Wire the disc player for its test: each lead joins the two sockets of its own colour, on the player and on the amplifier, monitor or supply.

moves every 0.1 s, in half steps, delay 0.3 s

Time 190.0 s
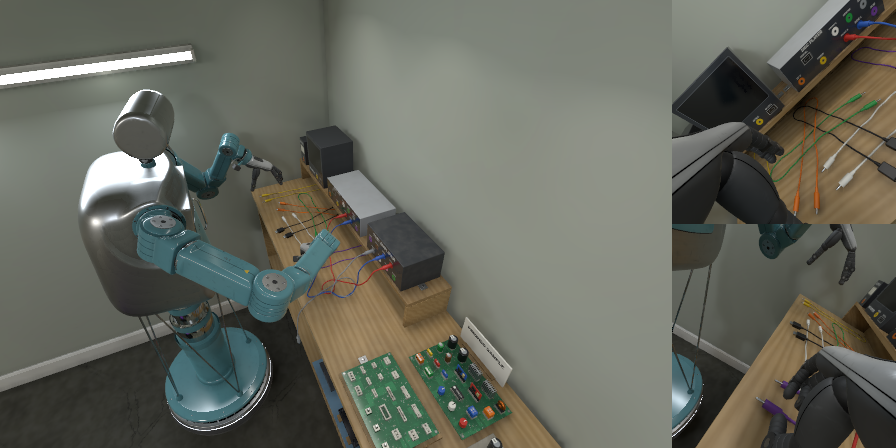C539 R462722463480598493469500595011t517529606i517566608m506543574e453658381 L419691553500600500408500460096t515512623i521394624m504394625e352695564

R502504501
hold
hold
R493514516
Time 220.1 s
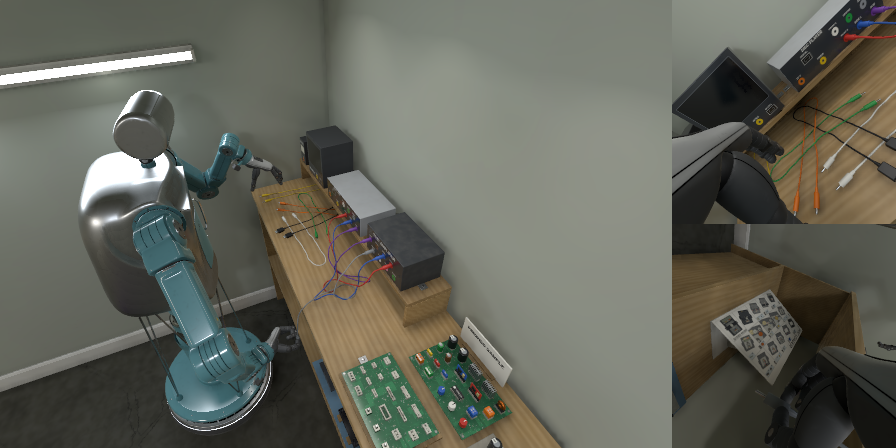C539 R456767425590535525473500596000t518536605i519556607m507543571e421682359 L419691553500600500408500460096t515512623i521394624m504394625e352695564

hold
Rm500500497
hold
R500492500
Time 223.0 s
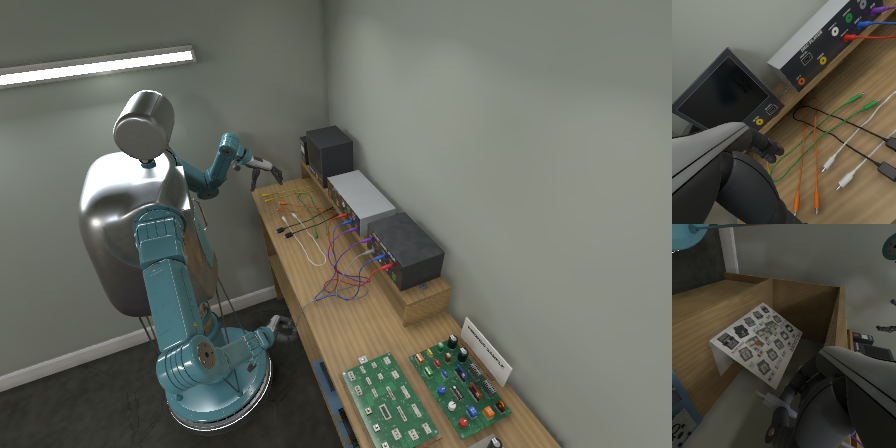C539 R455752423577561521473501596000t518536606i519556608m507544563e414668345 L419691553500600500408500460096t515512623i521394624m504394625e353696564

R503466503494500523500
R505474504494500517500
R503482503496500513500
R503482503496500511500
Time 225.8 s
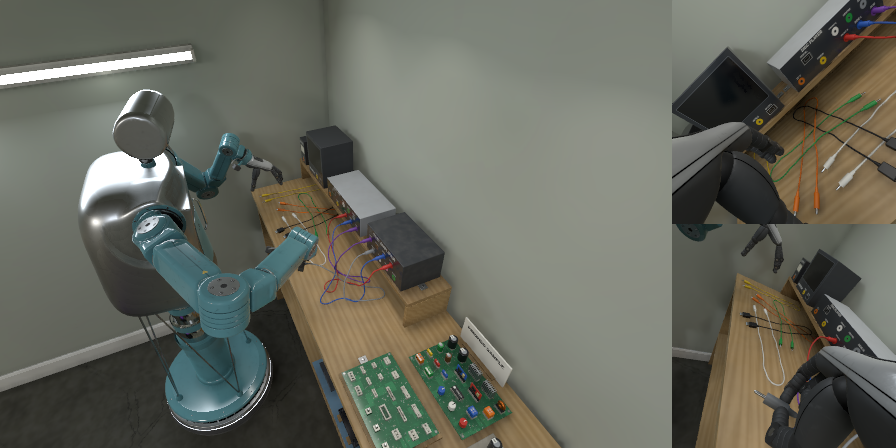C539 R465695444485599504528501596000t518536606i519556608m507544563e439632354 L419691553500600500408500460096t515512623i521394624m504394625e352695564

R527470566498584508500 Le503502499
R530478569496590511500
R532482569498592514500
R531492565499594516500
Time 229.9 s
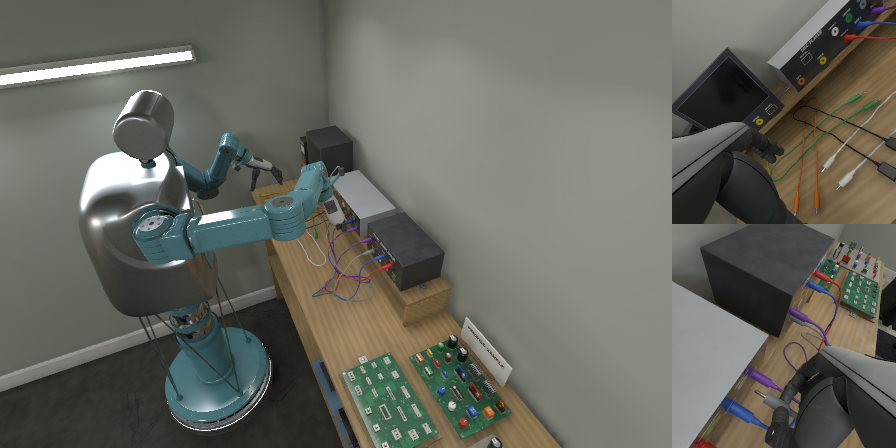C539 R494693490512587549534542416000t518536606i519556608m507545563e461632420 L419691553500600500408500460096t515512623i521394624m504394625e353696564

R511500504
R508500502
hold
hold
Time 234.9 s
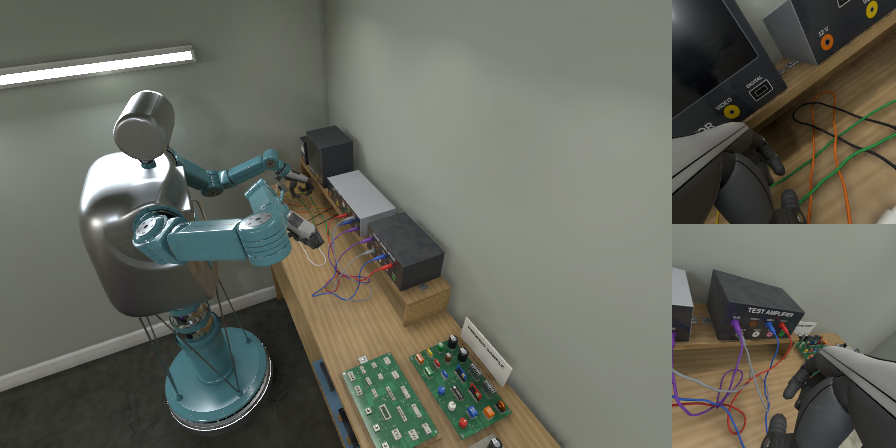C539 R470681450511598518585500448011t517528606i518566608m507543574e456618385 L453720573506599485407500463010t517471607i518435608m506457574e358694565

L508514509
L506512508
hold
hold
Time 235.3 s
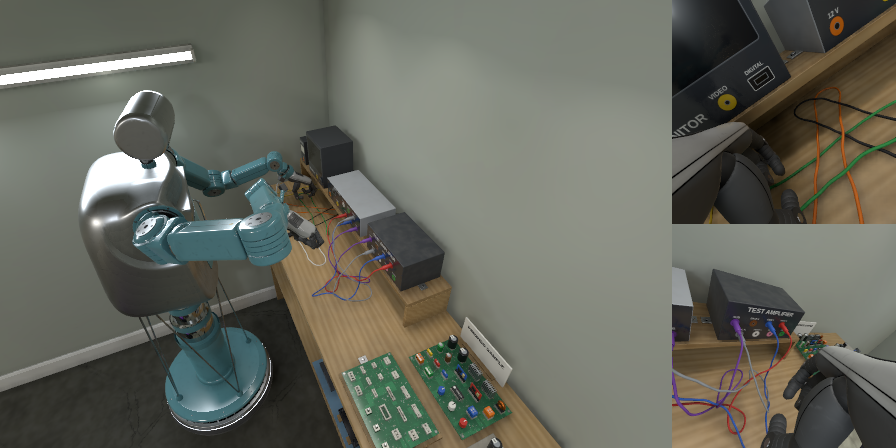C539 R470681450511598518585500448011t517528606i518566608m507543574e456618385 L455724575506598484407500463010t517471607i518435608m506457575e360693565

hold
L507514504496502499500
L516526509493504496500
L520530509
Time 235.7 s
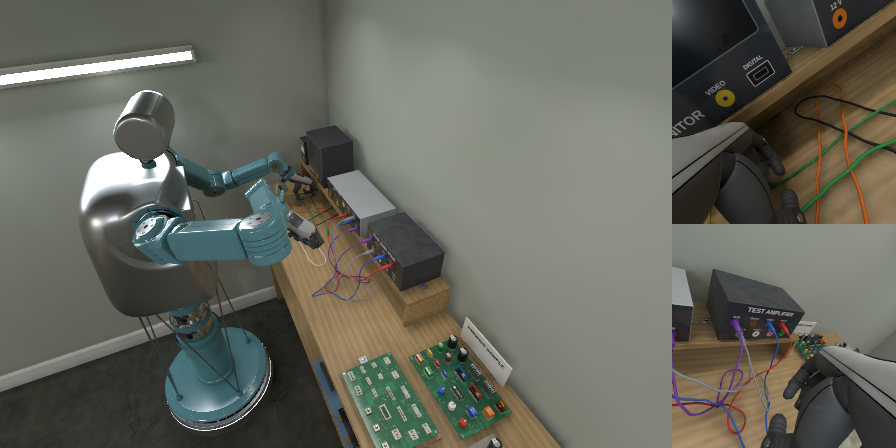C539 R470681450511598518585500447011t517528606i518566608m507543574e456618385 L456725576506598484407500463010t517471607i518435608m506457575e360693564

L519524506
L513520504500500500500
L509518505
L508512502
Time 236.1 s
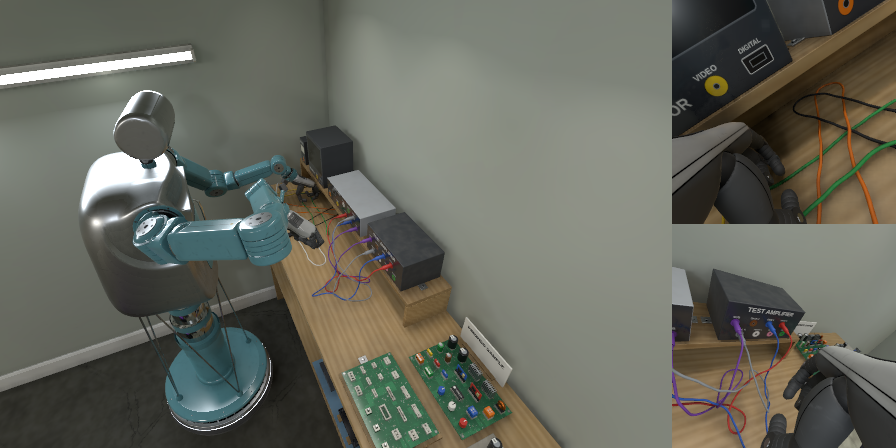C539 R470681450511598518585500447011t517528606i518566608m507543574e456618385 L459730578508598480407500464010t517471607i518435608m506457575e362693564

L504508501
L502506501
R500502500 Lt501500500
hold
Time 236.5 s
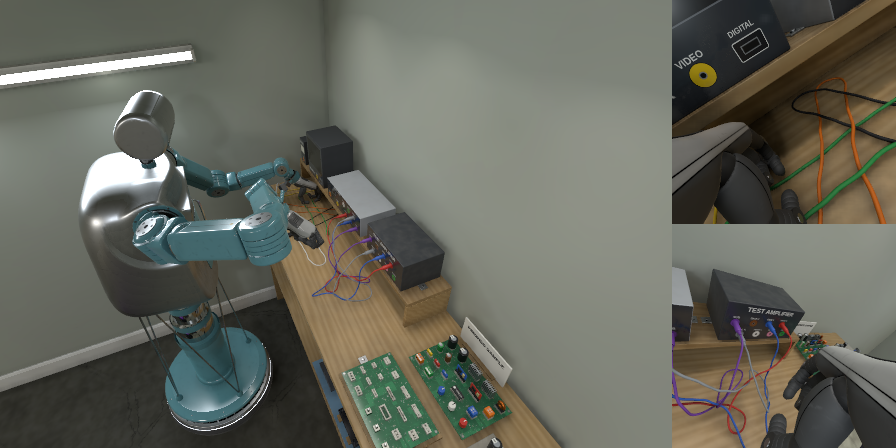C539 R470681450511598518585500448011t517528606i518566608m507543574e456618385 L461733578508598480407500464010t517471607i518435608m506457575e365693563

hold
hold
Lt500495500i500505500
hold
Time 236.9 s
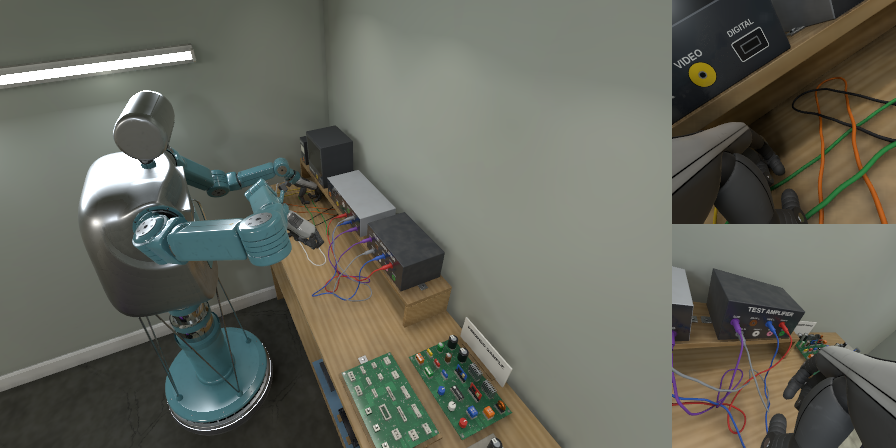C539 R470682450511598518585500448011t517528606i518566608m507543574e456618385 L461733579508598480407500464010t518471606i518435608m506457575e365693563

hold
Li501505500
Li501505500
Lt500498500i501505500
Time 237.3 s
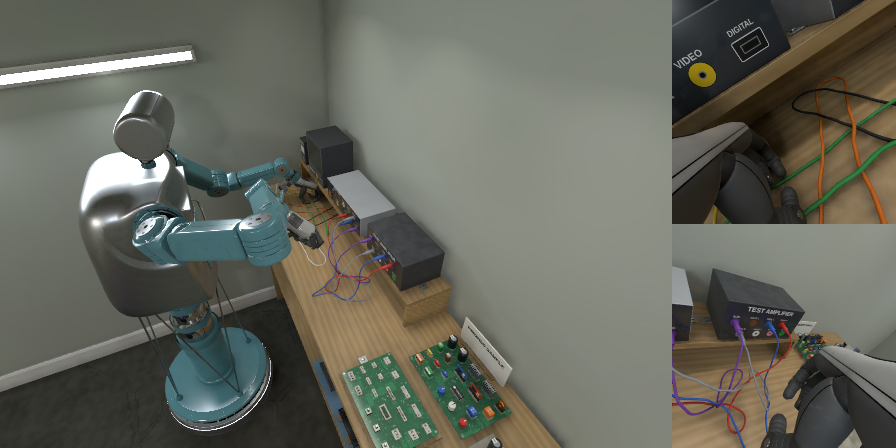C539 R470682450511598518585500448011t517528606i518566608m507543574e456618385 L461733579508598480407500464005t518468606i518439608m506457575e365693563

Lt500497500i501505500
Lt500497500i500505500
Lt500497500i500505500
Lt500497501i500504500
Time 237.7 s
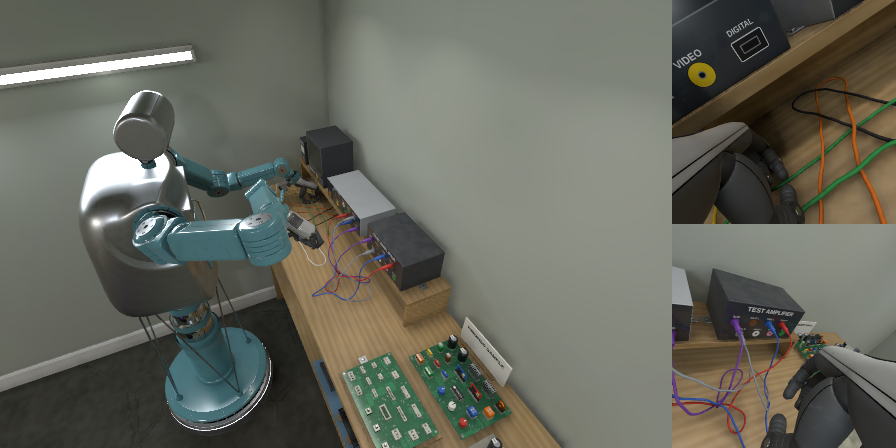C539 R470682450511598518585500447011t517528606i518566608m507543574e456618385 L461733579508598481407500464001t518466606i519444608m506457575e365693563

Lt500497500i501504499
Lt500497500i501504499
Lt500496500
Lt500499499i500502498
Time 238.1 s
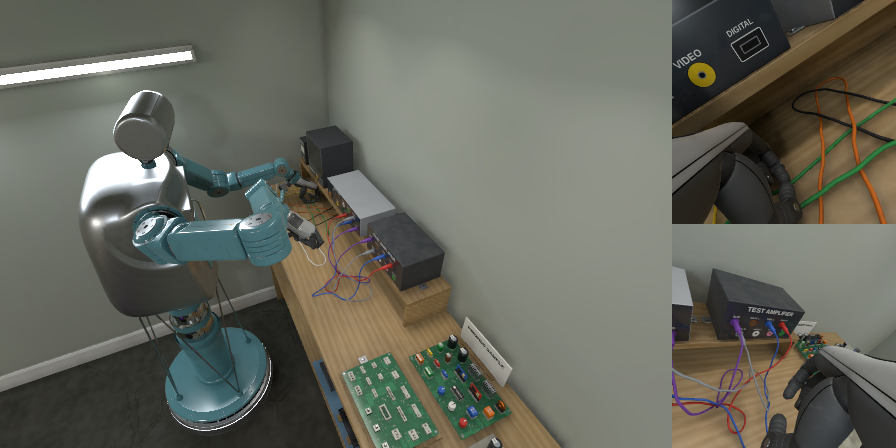C539 R470681450511598518585500447011t517528606i518566608m507543574e456618385 L461733579508598481407500464000t518463606i519449608m506457575e365693563

Lt500494497i501506496m500500497
Lt501490494i502510493
Lt501489494i502511493m500500497
Lm500500497
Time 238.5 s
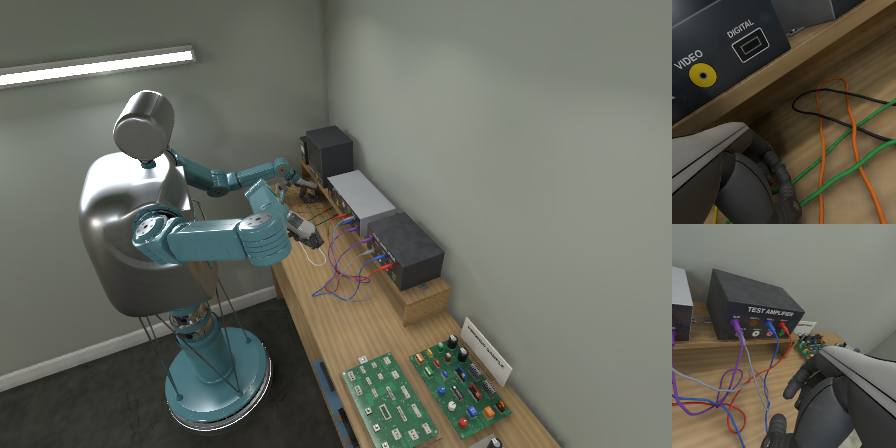C539 R470681450511598518585500447011t517528606i518566608m507543574e456618385 L461733579508598481407500464000t518462606i519449608m506457575e365693563

L496504499m500500497
Lm500500497
Lm500500497
Lm500500497
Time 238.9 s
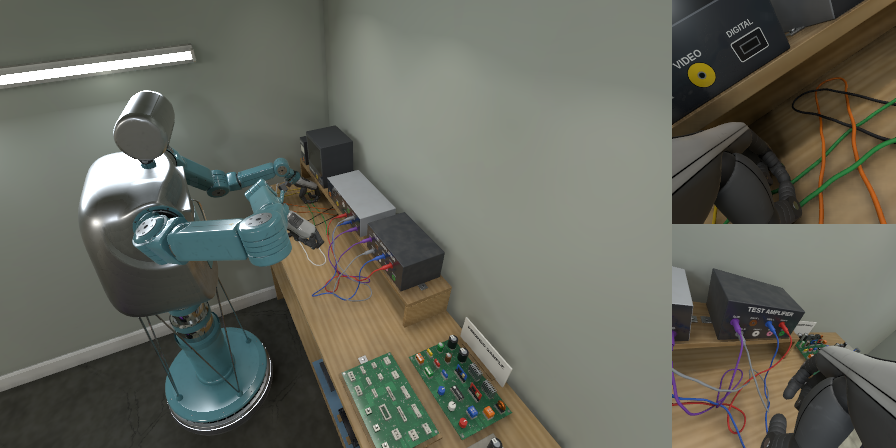C539 R470682450511598518585500447011t517528606i518566608m507543574e456618385 L461733579508598481407500464000t518462606i519449608m506456570e365693563

L496506499m500500497
Lm500500497
L494502498m500500497
L491496495m500499498
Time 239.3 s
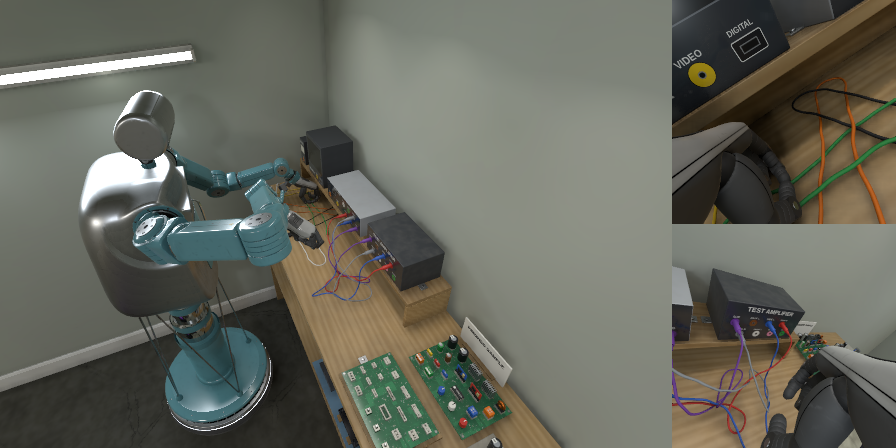C539 R470682450511598518585500447011t517528606i518566608m507543574e456618385 L461733578508598481407500464000t518462606i519449608m507456567e365693563

L485486493m500499498
L484476493t501490495i502509494m500499499
L485478493t500494497i501506496m500499499
Lt500495498
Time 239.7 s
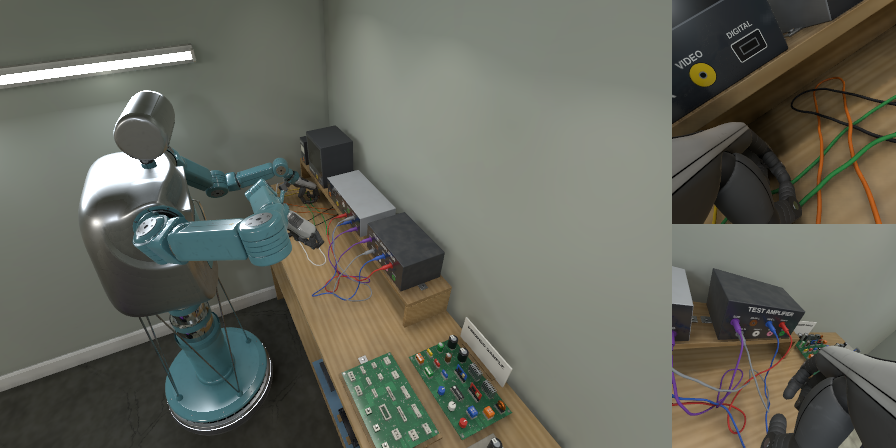C539 R470682450511598518585500448011t517528606i518566608m507543574e456618385 L460733578508598481407500464000t518462606i519450608m507456564e364693563

L498496499
hold
hold
hold
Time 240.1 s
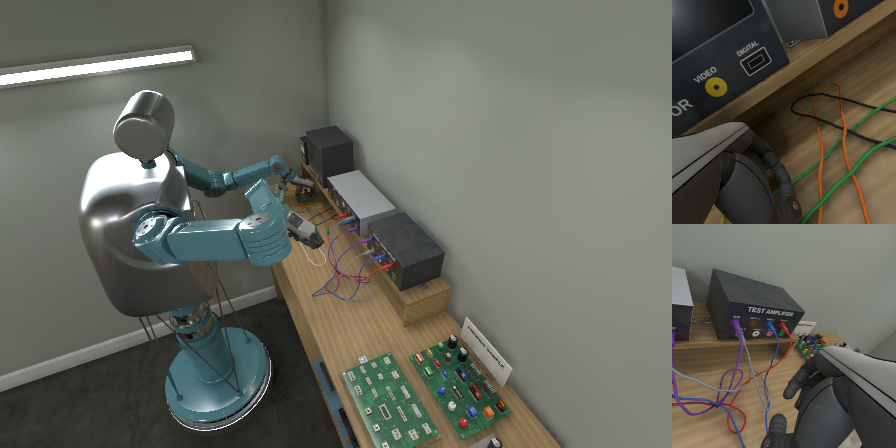C539 R470681450511598518585500448011t517528606i518566608m507543574e456618385 L458729577508598481407500464000t518462606i519449608m507455562e361693564

hold
hold
hold
hold
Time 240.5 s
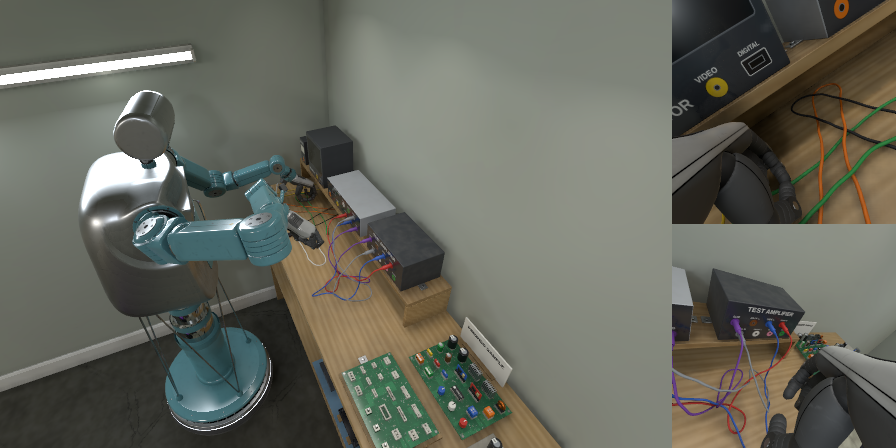C539 R470682450511598518585500447011t517528606i518566608m507543574e456618385 L458729577508598480407500464000t518462606i519449608m507455562e361693564

L497492497
L491482495
L487470494502500501500
L487462494
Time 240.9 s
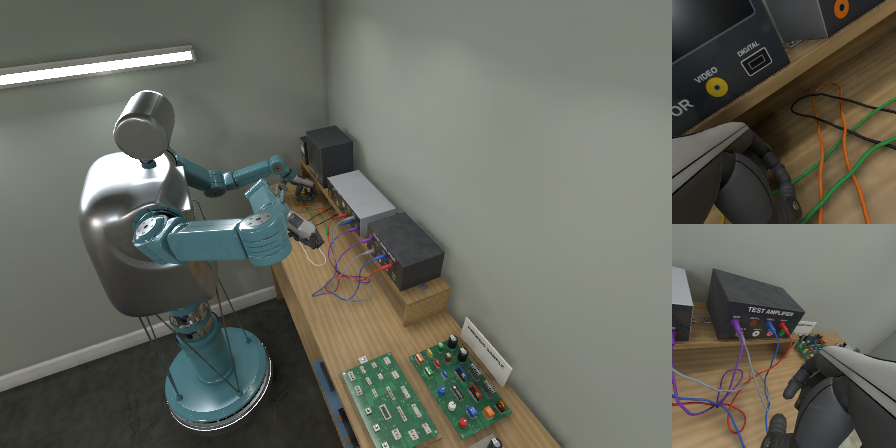C539 R470682450511598518585500447011t517528606i518566608m507543574e456618385 L458729577508598480407500464000t518462606i519449608m507455562e361693564

L485456493502500501500
L486450491
L487442489503500499500
L489434490
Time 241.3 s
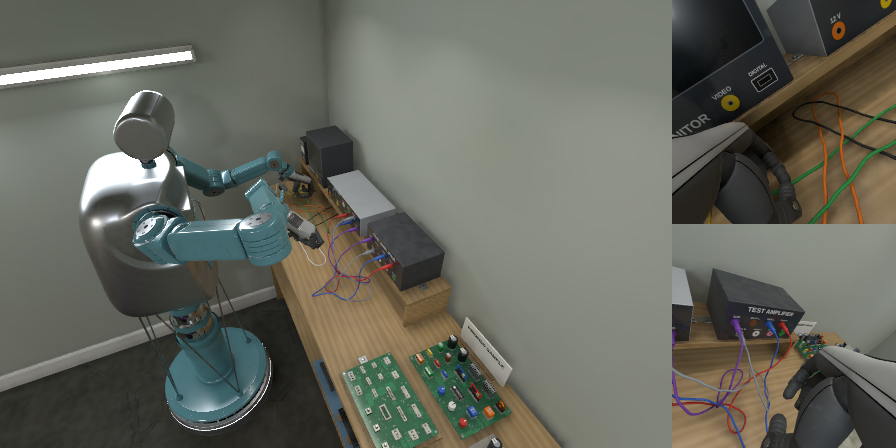C539 R470682450511598518585500448011t517528606i518566608m507543574e456618385 L455722575508598481407500464000t518462606i519449608m507455562e359693565

L490428491503500499500
L493424489
L495420488502500501500
L498418487502500501500
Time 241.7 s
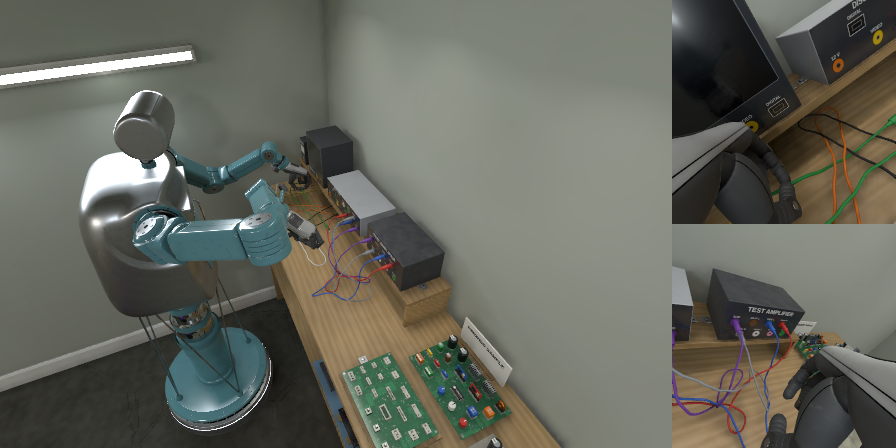C539 R470682450511598518585500448011t517528606i518566608m507543574e456618385 L452710573508598483407502464000t518462606i519449608m507455562e359691567

L500418487503502499500
L502420488503502499500
L502422486502500501500
L505424485502500501500
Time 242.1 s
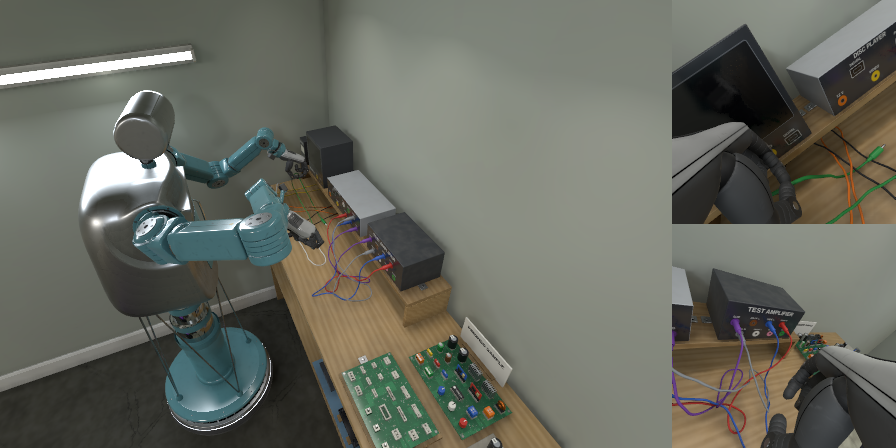C539 R470682450511598518585500447011t517528606i518566608m507543574e456618385 L452693571509598485407503464000t518462606i519449608m507455562e363687570

L504430487502500501500
L504434487503500499500
L504442487
L506450489
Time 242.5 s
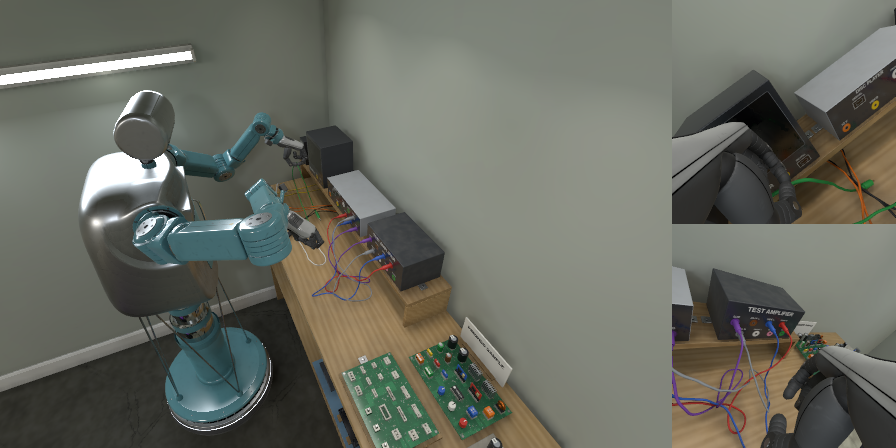C539 R470682450511598518585500447011t517528606i518566608m507543574e456618385 L452677568509599487407504465000t518462606i519449608m507455562e370680573

L505460491502500501500
L502470492t500493497e510474508
L501482496t501492496i502508495e501482509
Lt501491495i502509494
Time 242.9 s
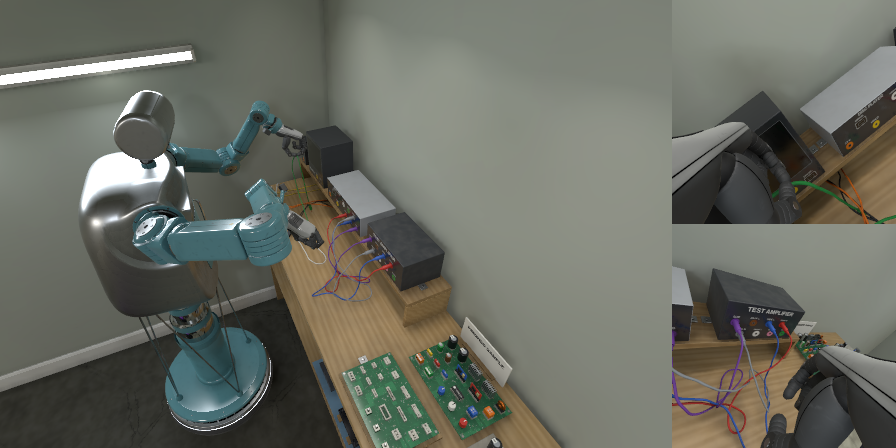C539 R470682450511598518585500447011t517528606i518566608m507543574e456618385 L453665566510599488407505464000t518462606i519449608m507455562e377673573

R500500500 Lt501490494i502510493
Lt501489494
L500500500i502511492
Li502511492
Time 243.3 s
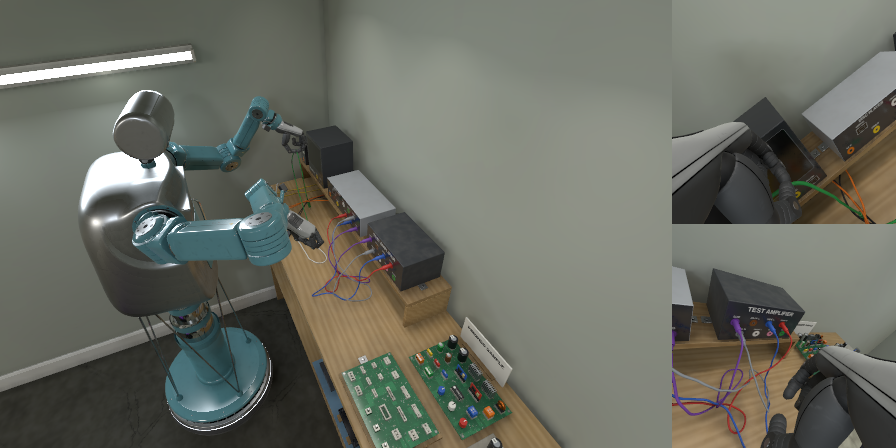C539 R470682450511598518585500448011t517528606i518566608m507543574e456618385 L453662565510599489407505464000t518462606i519449608m507455562e379669574

hold
hold
hold
hold
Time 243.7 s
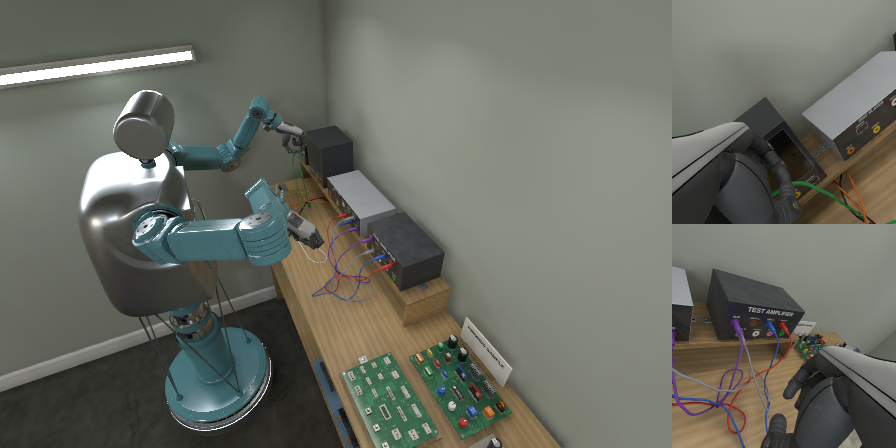C539 R470681450511598518585500448011t517528606i518566608m507543574e456618385 L453662565510599488407505464000t518462607i520449608m507455562e379669574

hold
hold
hold
hold
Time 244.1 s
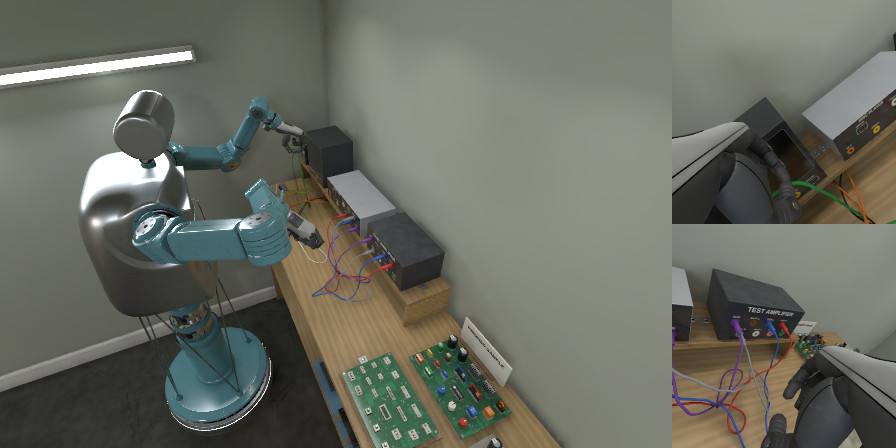C539 R470681450511598518585500447011t517528606i518566608m507543574e456618385 L453662565510599488407505464000t518462607i519449608m507455562e379669574

hold
L501510498
L499522496
L498530493
L496534492
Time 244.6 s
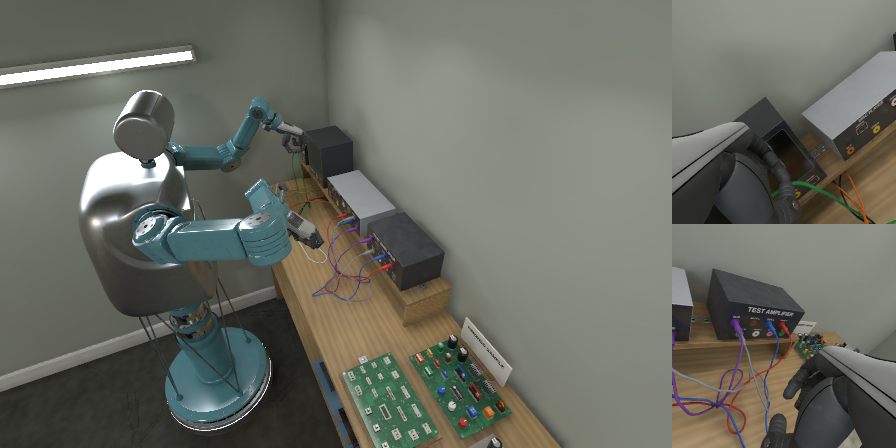C539 R470681450511598518585500447011t517528606i518566608m507543574e456618385 L453662565510599488407505464000t518462607i519449608m507455562e379669574

L489536490
L483536488
L476534484t501490495i502510493
L470536482t500494496i501507495
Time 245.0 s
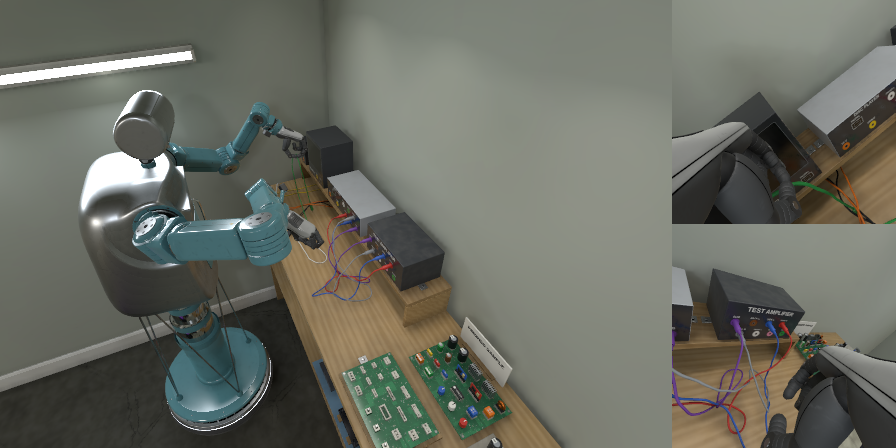C539 R470681450511598518585500448011t517528606i518566608m507543574e456618385 L453668564509599488407505464000t518462607i519449608m507455562e376673574

L463538479t500495497i501506496
L458540480500500500500
L456540479
L458538480
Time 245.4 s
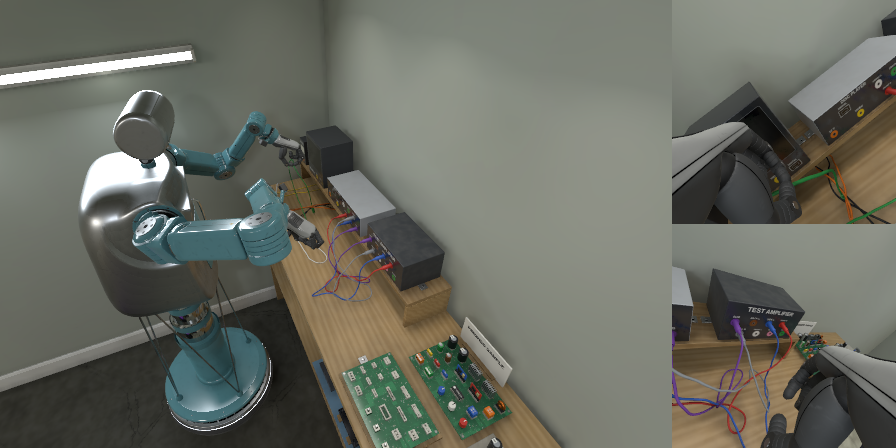C539 R470681450511598518585500448011t517528606i518566608m507543574e456618385 L448675561510599489407505464000t519462607i520449609m507455562e370679573

L463534484
L471530486
L482518492
hold
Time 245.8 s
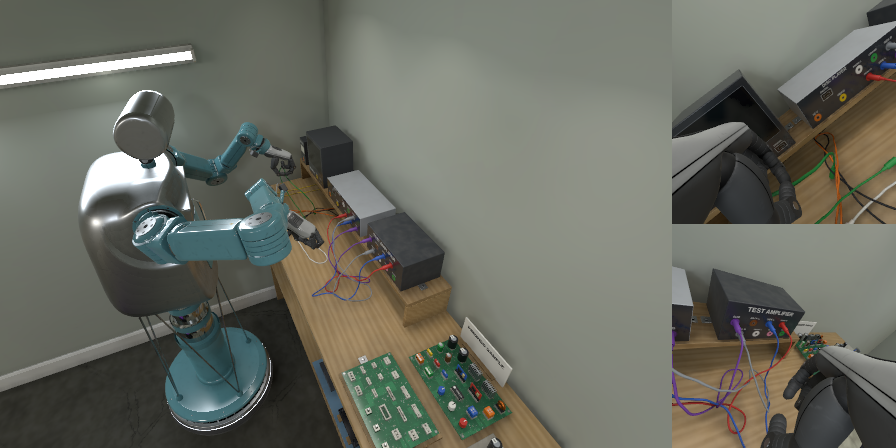C539 R470681450511598518585500448011t517528606i518566608m507543574e456618385 L439684556510599489407506464000t518462606i519449608m507455562e360685572

hold
hold
hold
hold
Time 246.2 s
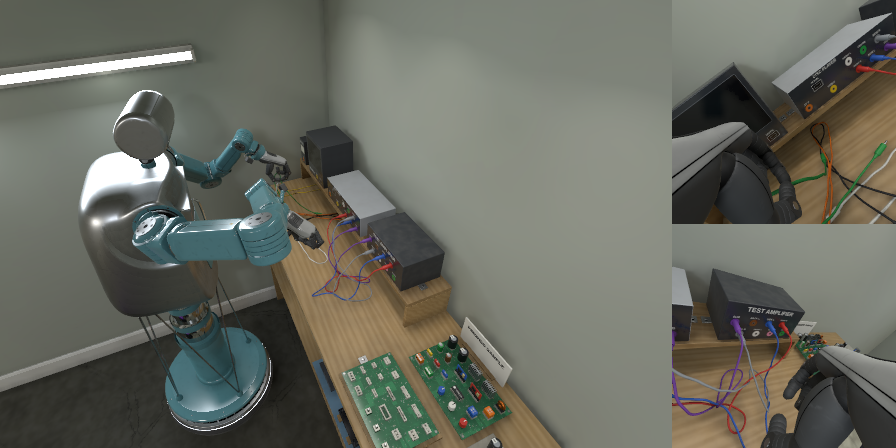C539 R470681450511598518585500447011t517528606i518566608m507543574e456618385 L435688555510599489407505464000t518462606i519449608m507455562e355688572

hold
L514498502
L530494506
L542488507
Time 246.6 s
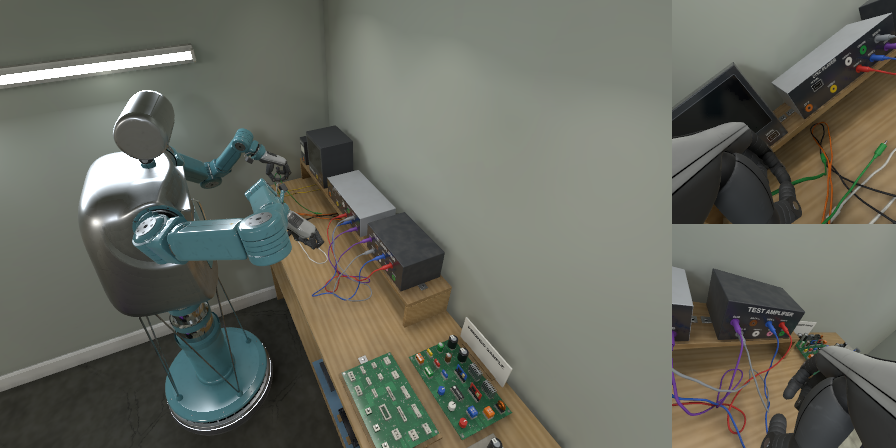C539 R470681450511598518585500447011t517528606i518566608m507543574e456618385 L435688555510599489407505464000t518462606i519449608m507455562e355688572

L547482509
L552478509
L554474509
L552470509
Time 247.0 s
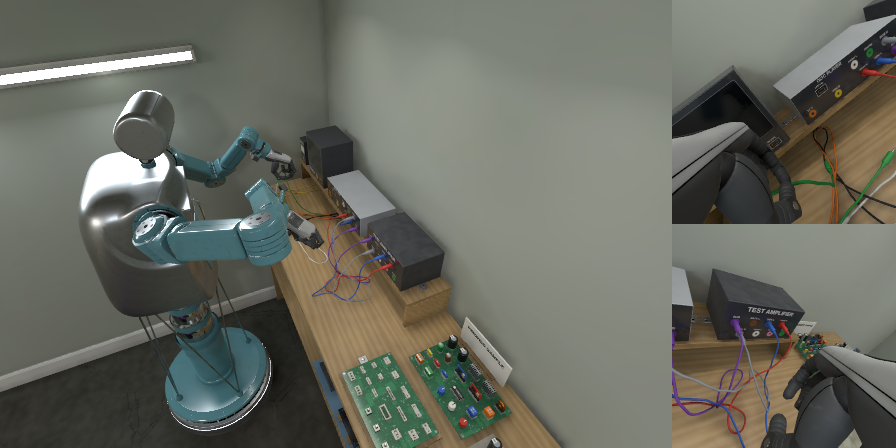C539 R470681450511598518585500447011t517528606i518566608m507543574e456618385 L442686556510599489407505464000t518462606i519449608m507455562e360686572

L548466507
L543460504
L537456502
L532452500
